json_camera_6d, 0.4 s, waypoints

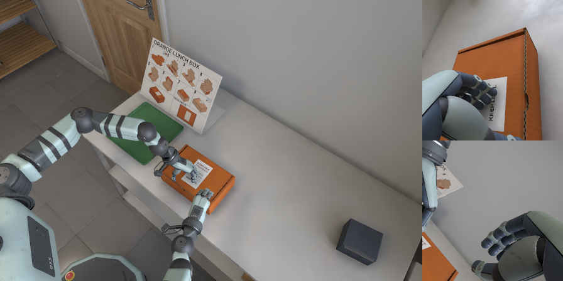R -25 197 1060, 26 -15 95, 26 -94 -23, 18, tips 13 24 104, 18 54 106, 4 54 105, -10 55 102. L -108 153 1197, -11 70 71, -99 -4 -12, 59, tips 13 -3 105, 18 -76 105, 3 -74 105, -10 -75 102. Base. Camera 1166, 0 -57 -82
{"right": {"position": [-0.025, 0.197, 1.060], "rotation": [-0.927, -0.312, 0.207, 0.265, -0.938, -0.225], "gripper": 0.018, "thumb": [0.013, 0.024, 0.104], "index": [0.018, 0.054, 0.106], "middle": [0.004, 0.054, 0.105], "ring": [-0.010, 0.055, 0.102]}, "left": {"position": [-0.108, 0.153, 1.197], "rotation": [0.055, 0.716, -0.696, -0.992, -0.041, -0.121], "gripper": 0.059, "thumb": [0.013, -0.003, 0.105], "index": [0.018, -0.076, 0.105], "middle": [0.003, -0.074, 0.105], "ring": [-0.010, -0.075, 0.102]}, "base": [0.000, 0.000, 0.000]}

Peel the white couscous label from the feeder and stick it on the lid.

{"right": {"position": [-0.024, 0.197, 1.061], "rotation": [-0.927, -0.312, 0.206, 0.266, -0.937, -0.225], "gripper": 0.030, "thumb": [0.013, 0.016, 0.104], "index": [0.018, 0.062, 0.105], "middle": [0.004, 0.062, 0.105], "ring": [-0.010, 0.063, 0.102]}, "left": {"position": [-0.111, 0.141, 1.186], "rotation": [0.057, 0.711, -0.701, -0.989, -0.056, -0.137], "gripper": 0.063, "thumb": [0.013, -0.004, 0.105], "index": [0.018, -0.075, 0.105], "middle": [0.002, -0.083, 0.106], "ring": [-0.010, -0.079, 0.102]}, "base": [0.000, 0.000, 0.000]}
